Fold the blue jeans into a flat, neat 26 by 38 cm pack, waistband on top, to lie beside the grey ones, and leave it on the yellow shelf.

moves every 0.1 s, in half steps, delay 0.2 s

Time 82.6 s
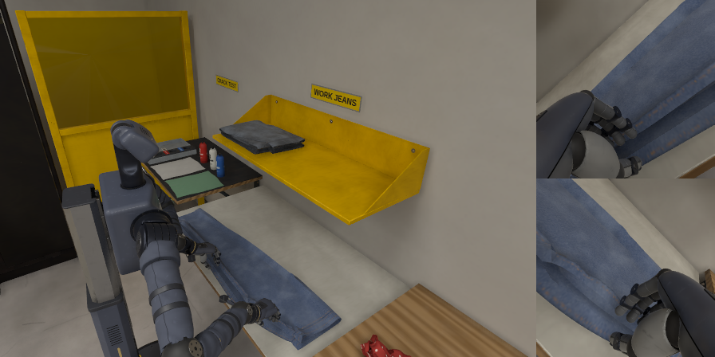C527 R501758473512598515560481578036t515523625i522573627m503573626r487572623l471573610e455681380 L443759548517598510416519449038t514480625i523427627m504429626r487428623l471427611e379716604

R512488511494500503500m500503499 L512488508499500504500l501495499
R516492512 L514492508497500503500t501500500i499500500
R518496513497500503500 L516496509496500504500t500499500
R516500515497500503500 L517500511
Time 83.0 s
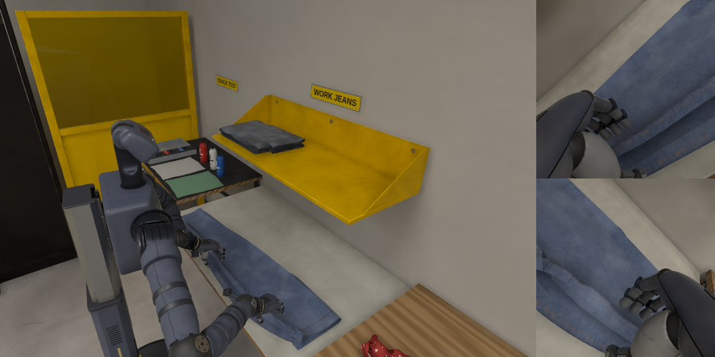C527 R503756475510599513560484578048t515516625i521578625m504578625r487579622l472580609e458680381 L445756550514599509416517449049t515485624i522421626m504422626r488421622l473420609e381714605

R516502515497500503500 L517504511499500504500
R515504514 L517506511
R513506509497500500500 L514504508499500501500
R509506508 L509504505
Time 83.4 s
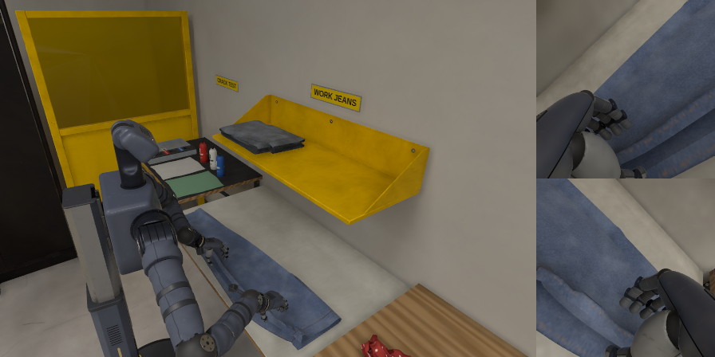C527 R507756478508599511561487578048t515515625i521578625m504579625r487579622l472581609e461683383 L448757552511599507415513448048t515485624i521422626m504422626r487421622l473419609e382713606

L504504504
R501500501
hold
hold
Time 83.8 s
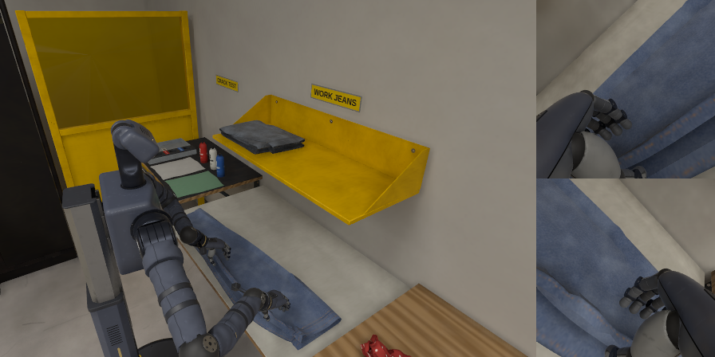C527 R508757479508599510561488578048t515515625i521578625m504579625r487579622l472581609e462686385 L450757553511599507415513448048t515484624i521422626m504422626r487421622l473419609e383713607

R500506500 L499504499
R500512500 L499510499
R499518499 L499516499
R497520500 L500520500
R497524500 L500522500
